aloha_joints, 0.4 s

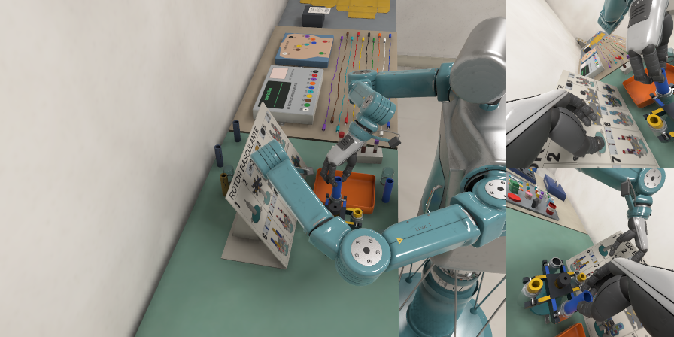R joints 83 14 -71 123 50 -93 61, 400 52 182, 2 3 -100, 79 61 3, 16, tips 15 31 124, 23 61 125, 6 62 125. L joints 92 38 -68 84 102 -72 -29, 559 127 212, -1 -6 -100, -31 95 -5, 30, tips 15 -24 124, 24 -69 126, 7 -69 126. Torso joints 270. Base. Camera 376 916 1020, 22 -70 -68, -97 -25 -6
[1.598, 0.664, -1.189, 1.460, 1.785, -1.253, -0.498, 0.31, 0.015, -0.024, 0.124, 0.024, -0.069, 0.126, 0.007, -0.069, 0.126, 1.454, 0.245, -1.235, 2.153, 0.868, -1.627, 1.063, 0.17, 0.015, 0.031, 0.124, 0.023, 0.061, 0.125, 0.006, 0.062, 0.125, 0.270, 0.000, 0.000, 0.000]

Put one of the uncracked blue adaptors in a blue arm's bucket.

[1.600, 0.664, -1.188, 1.461, 1.785, -1.254, -0.497, 0.32, 0.015, -0.023, 0.124, 0.024, -0.069, 0.126, 0.007, -0.069, 0.126, 1.384, 0.274, -1.328, 2.157, 0.760, -1.553, 1.072, 0.01, 0.016, 0.043, 0.121, 0.022, 0.056, 0.123, 0.006, 0.056, 0.122, 0.269, 0.000, 0.000, 0.000]
